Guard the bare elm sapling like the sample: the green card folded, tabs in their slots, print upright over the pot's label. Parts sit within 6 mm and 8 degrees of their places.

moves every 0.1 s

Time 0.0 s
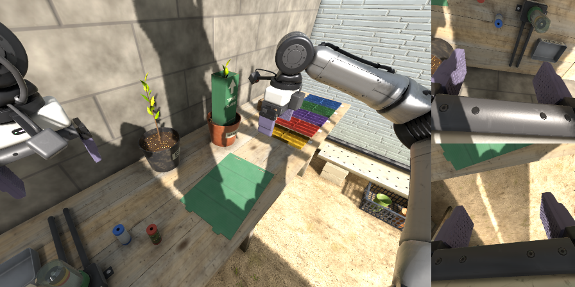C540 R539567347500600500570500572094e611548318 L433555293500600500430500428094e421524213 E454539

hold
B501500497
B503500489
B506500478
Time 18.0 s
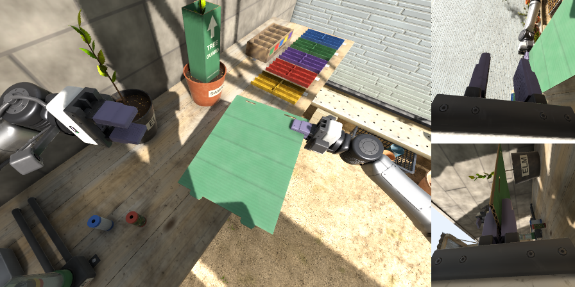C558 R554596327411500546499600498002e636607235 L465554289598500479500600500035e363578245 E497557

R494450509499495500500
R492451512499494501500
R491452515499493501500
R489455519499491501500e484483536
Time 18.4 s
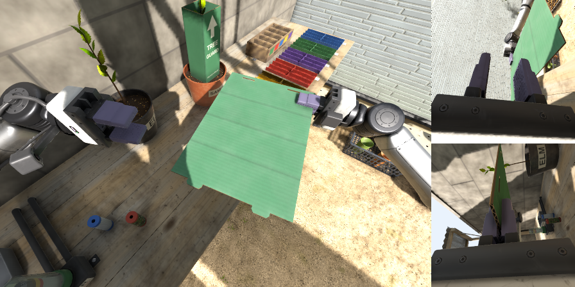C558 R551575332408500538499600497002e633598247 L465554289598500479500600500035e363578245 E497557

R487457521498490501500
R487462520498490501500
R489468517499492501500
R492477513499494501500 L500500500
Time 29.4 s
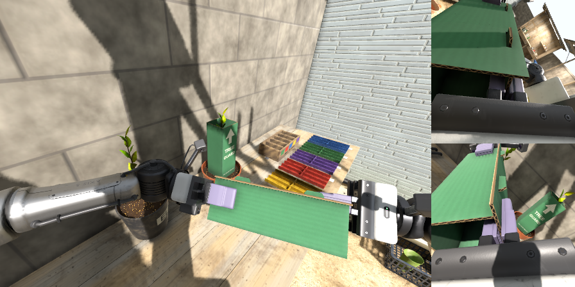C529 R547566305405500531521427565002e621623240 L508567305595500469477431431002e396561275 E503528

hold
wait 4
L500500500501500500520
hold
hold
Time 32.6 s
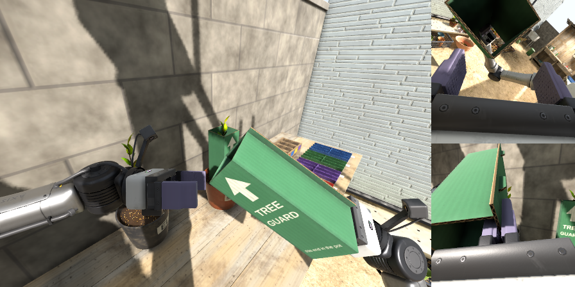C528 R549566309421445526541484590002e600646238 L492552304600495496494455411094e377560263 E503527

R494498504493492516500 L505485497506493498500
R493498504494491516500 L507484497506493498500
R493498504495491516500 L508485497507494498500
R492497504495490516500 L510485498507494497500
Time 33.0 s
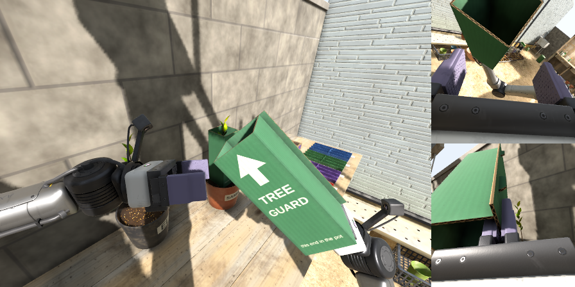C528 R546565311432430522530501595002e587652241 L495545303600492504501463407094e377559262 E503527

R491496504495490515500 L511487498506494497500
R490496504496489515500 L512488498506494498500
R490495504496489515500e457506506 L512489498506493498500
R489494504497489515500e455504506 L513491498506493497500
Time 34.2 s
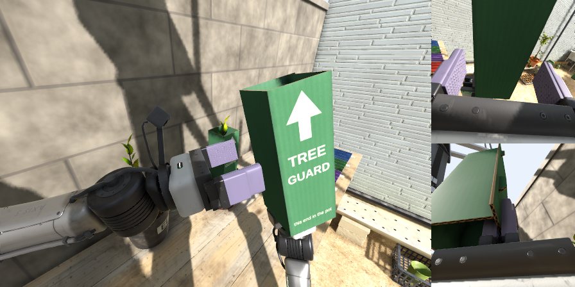C528 R533557315473404508477515596002e542653247 L510538301594478525523486404094e389566273 E503527

R498499500500499502500 L502501500
hold
hold
hold
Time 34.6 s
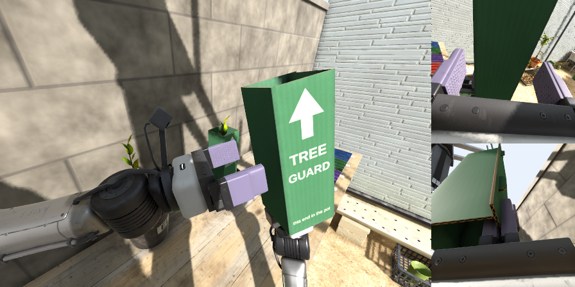C528 R533557315475404508476514596002e541653247 L511538301594478525523486404094e389567273 E503527

L502499501500499500500
L505499501
L509498502
L512497503
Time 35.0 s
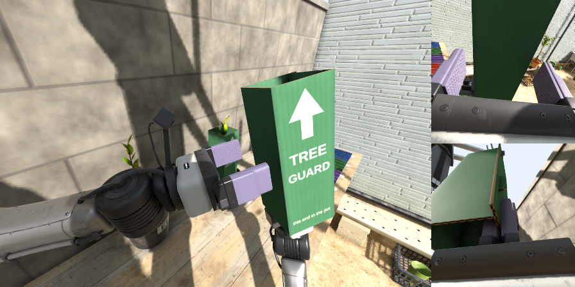C528 R533557315475404508476514596002e541653247 L513537302594478526524486404094e391566274 E503527

L515496504
L517496504500499500500
L518496505
L517496504
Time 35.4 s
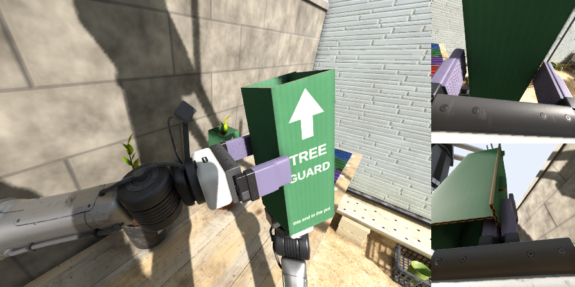C528 R533557315475404508476514596002e541653247 L520536304594478527524486404094e398564277 E503527

L517496505
L516497505
L515497504
L512497503
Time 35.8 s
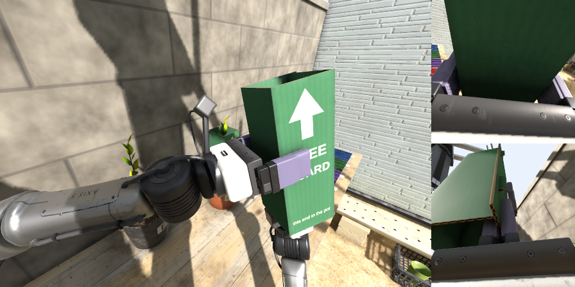C528 R533557315475404508476514596002e541653247 L527534306594478527524486404094e405562280 E503527

L509498503
L506498502
L503499501
hold
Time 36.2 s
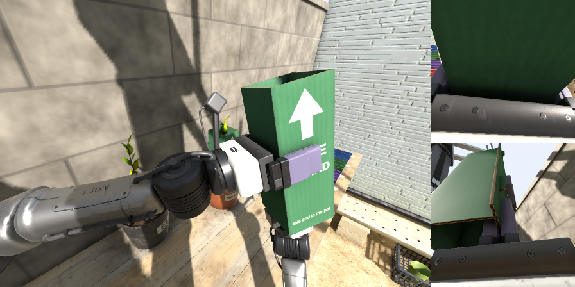C528 R533557315475404508476514596002e541653247 L530533306594478527524486404094e408562281 E503527

hold
L500500500500500500496
hold
hold
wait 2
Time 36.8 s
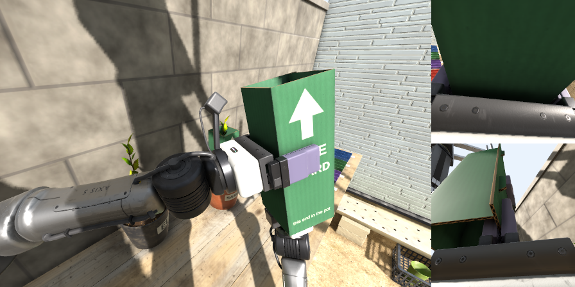C528 R533557315475404508476514596002e541653247 L530534307594478527524486404090e408562281 E503527

L500500500500500500496
hold
L500500500500500500496
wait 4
R500500500500500500520
hold
hold
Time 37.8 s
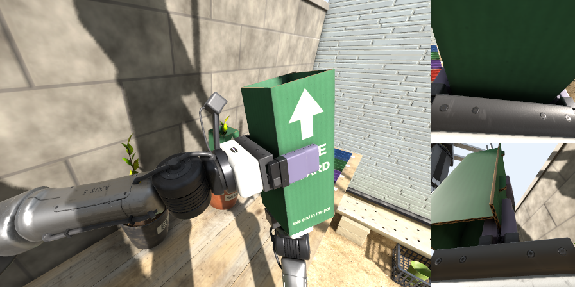C528 R533557315475404508476514596002e541653247 L530534307594478527524486404087e408562281 E503527

hold
hold
hold
hold
hold
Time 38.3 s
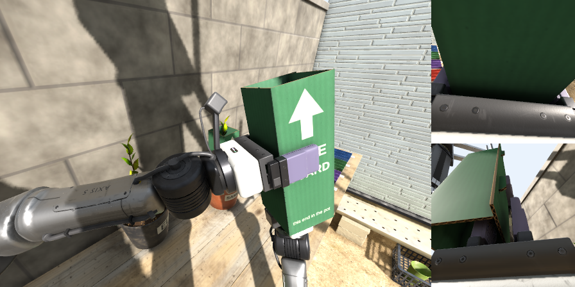C528 R533557315475404508476514596022e541653247 L530534307594478527524486404087e408562281 E503527

R501502500
R502507500
R504515499
R506523498
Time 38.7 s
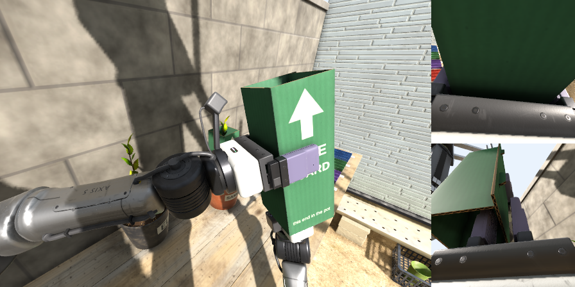C528 R534562315475404508476514596022e541654246 L530534307594478527524486404087e408562281 E503527

R507528497
R508530498e505511486
R507527498500500500540 L498498501500499501500
R505520499500500500540 L494496503500497501500
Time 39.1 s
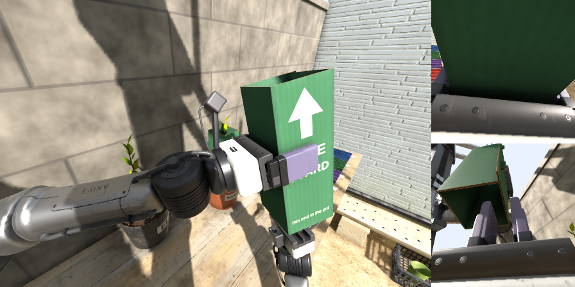C528 R537573314475404508476515596022e542658240 L529533307594479528525486404087e407561281 E503527

R503512499500500500540 L488492507499494501500e491489494
R501505499500499500540 L482488511499490502500e488482490
R500501500500500500540 L476483515499486503500
R500499500500500500540 L471480518499484504500
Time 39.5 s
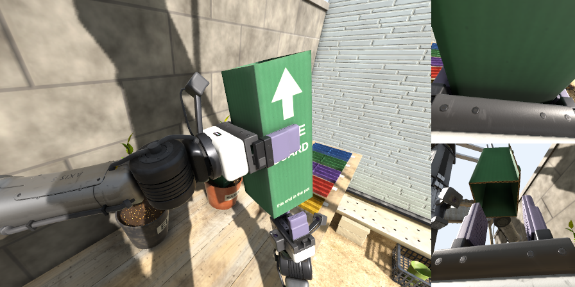C528 R538575314475404508476515596054e542659238 L521527312589482543541486410087e402553276 E503527

R499499500500500500540 L468478519499482504500
R500500500500500500535 L467478519499481504500
L467478519499482504500
L467478519499482504500
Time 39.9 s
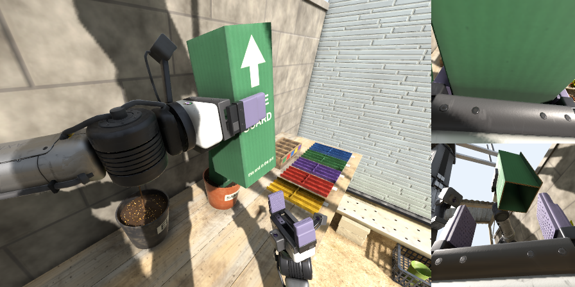C528 R538575313475404508476515596090e542659239 L507518320575488565564488424087e396537266 E503527

L466478519499482504500
L466479519498482504500
L464482520498482504500
L461486521499483504500
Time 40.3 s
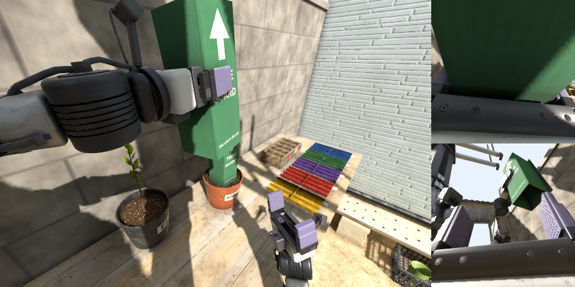C528 R538575313475404508476515596094e542659238 L492510328556493582582491443087e393526256 E503527

L458491522499485503500
L455496524499487503500
L453499525499487503500
L452501525499487502500
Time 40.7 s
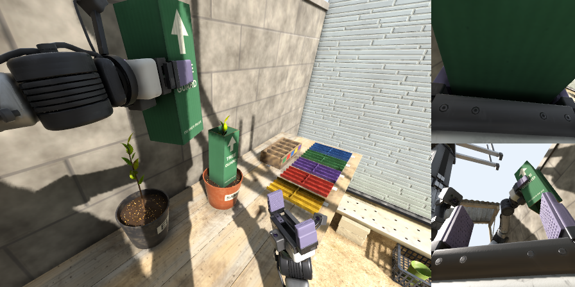C528 R538575313475404508476515596094e542659238 L472508338539496592592494461087e389524250 E503527

L452502525499488502500
L451503525500488503500
L451502525500488503500
L451502525499488502500e493502496
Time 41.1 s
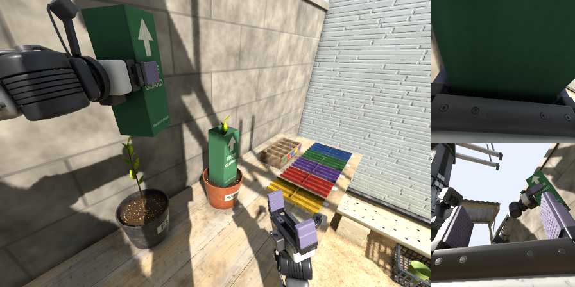C528 R538575313475404508476515596094e542659239 L452509349523498597597497477087e384527248 E503527

L454502523499488502500
L459501520499490502500
L468501516500492502500
L478501511500494501500
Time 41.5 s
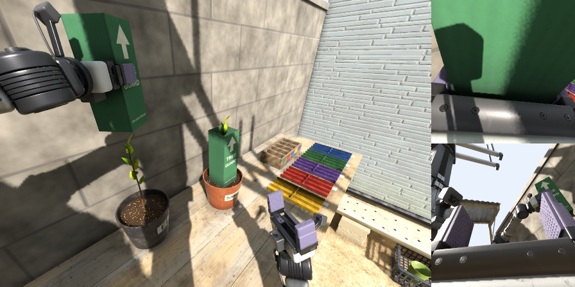C528 R538575313475404508476515596094e542659238 L436510357509500600600500491087e382528248 E503527

L488501506
hold
hold
L501499500500500501500
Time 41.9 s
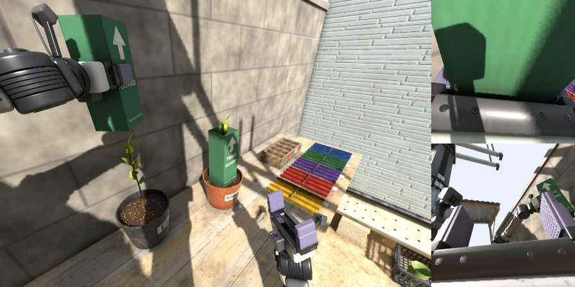C528 R538575313475404508476515596094e542659238 L434510358508500600600500492087e382528248 E503527

hold
L500500500
L500502500
L500504500
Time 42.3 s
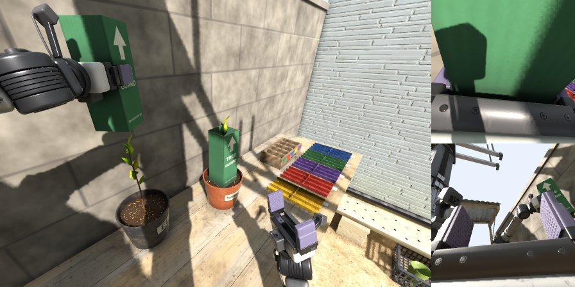C528 R538575313475404508476515596094e542659238 L434511358508500600600500492087e382528248 E503527

L500509500
L500515500
L501520500
L501524500
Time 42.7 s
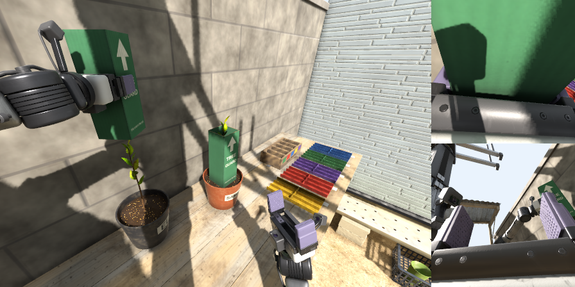C528 R538575313475404508476515596094e542659238 L434517358508500600600500492087e380531249 E503527

L500529501
L500532501
L500536500e492516504
L500540500e492517504
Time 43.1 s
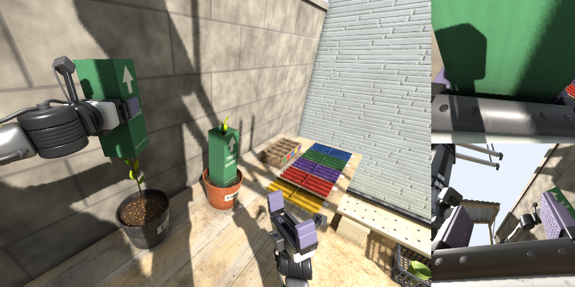C528 R538575314475404508476515596094e542659238 L434531358508500600600500492087e377538251 E503527

L500543500
L500545500
L500545500
L500546500
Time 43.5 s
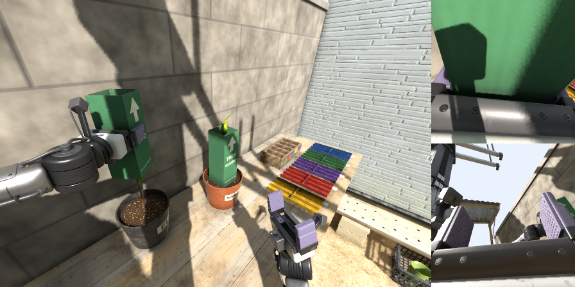C528 R538575313475404508476515596094e542659238 L434550358508500600600500492087e374547253 E503527

L500545500
L500545501
L500545501e498521507
L500546500e499521507
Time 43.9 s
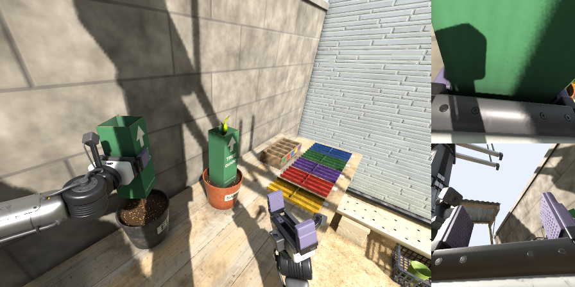C528 R538575313475404508476515596094e542659238 L434570358508500600600500492087e372557256 E503527

L500543500e499520506
L500538500e500520506
L500529500e500515504
L500520500e501509503
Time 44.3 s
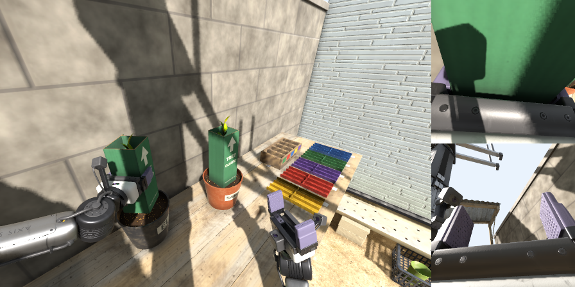C528 R538575314475404508476515596094e542659238 L434584358508500600600500492087e371565259 E503527

L500511500
L500504500
hold
hold
L500501500
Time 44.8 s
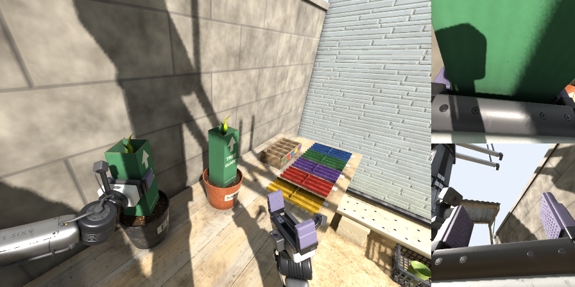C528 R538575313475404508476515596094e542659238 L434586358508500600600500492087e372566259 E503527

L500503501
L500506501
L500508501500500499500
L500509500
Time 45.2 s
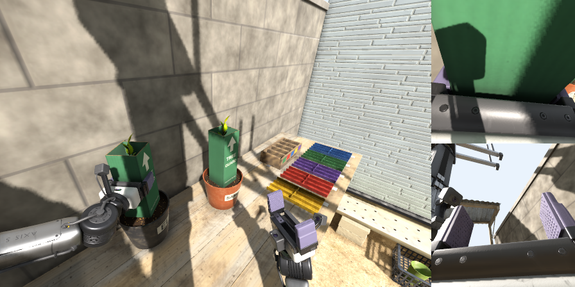C528 R538575313475404508476515596094e542659238 L434589359508500600600499492087e372568259 E503527

L500510500
L500509500
L500507500
L500504500
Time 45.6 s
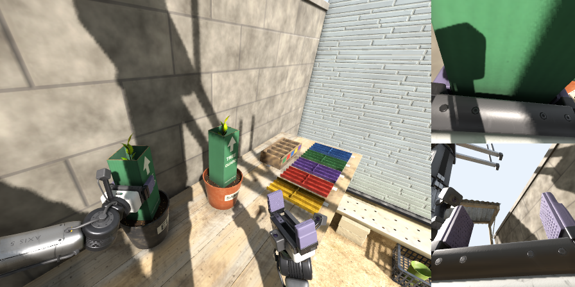C528 R538575313475404508476515596094e542659238 L434592358508500600600499492087e372570260 E503527

L500503500
hold
hold
L500501500500500500510
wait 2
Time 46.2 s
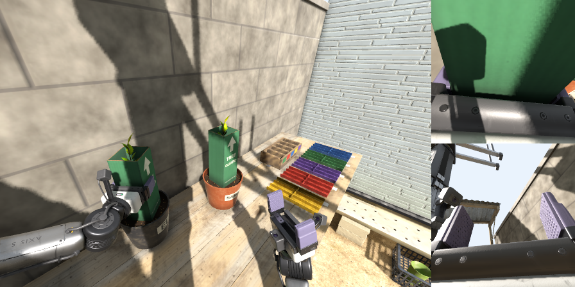C528 R538575313475404508476515596094e542659238 L434593358508500600600500492091e372570260 E503527

hold
hold
hold
L500499498
L500499495
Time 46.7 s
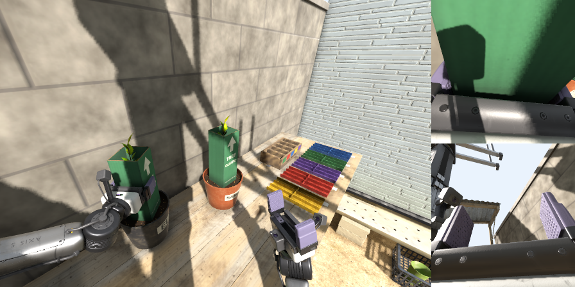C528 R538575314475404508476515596094e542659238 L434593358508500600600500492094e372570260 E503527

L499499489
L499499483
L498499477
L497499472
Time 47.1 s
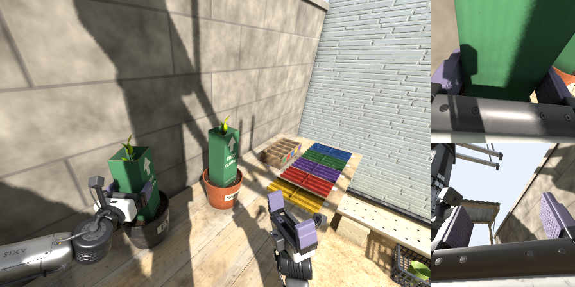C528 R538575313475404508476515596094e542659238 L433592350508500600600500492094e368570256 E503527

L497497468
L498494466e486497482
L498492466e486496481
L497491468e487498481
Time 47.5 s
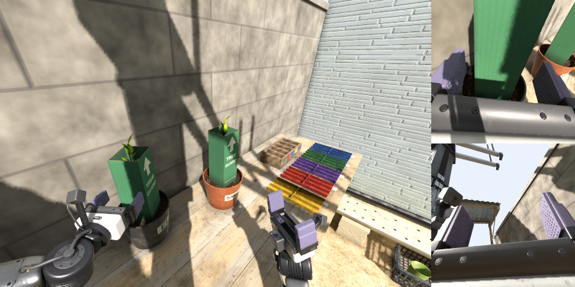C528 R538575314475404508476515596094e542659238 L432590336508500600600500492094e362570249 E503527

L497492474e488499483
L498494482
L500496490
L500499496
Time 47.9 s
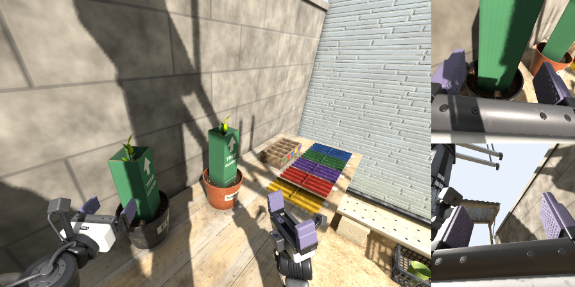C528 R538575313475404508476515596094e542659238 L432588329508500600600500492094e359570244 E503527

L500500499
hold
hold
hold
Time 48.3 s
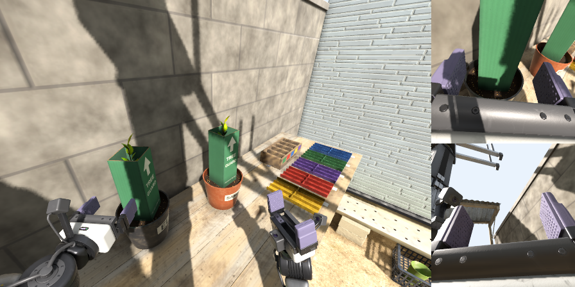C528 R538575313475404508476515596094e542659238 L432588329508500600600500492094e359570243 E503527

hold
hold
hold
hold
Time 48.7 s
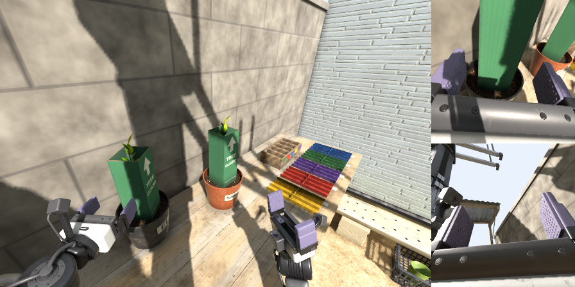C528 R538575313475404508476515596094e542659238 L432588329508500600600500492094e359570243 E503527

done
